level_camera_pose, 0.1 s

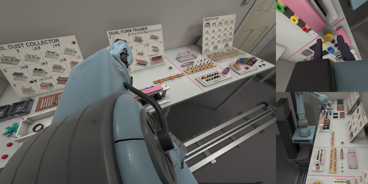R -67 375 327, -1 100 -1, -8 -1 -100, 36. Base. Camera 502, 0 75 66, 100 0 0
R483594332499600499492499400036 B500500500

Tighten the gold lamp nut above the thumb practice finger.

R481594331500600499538499407036
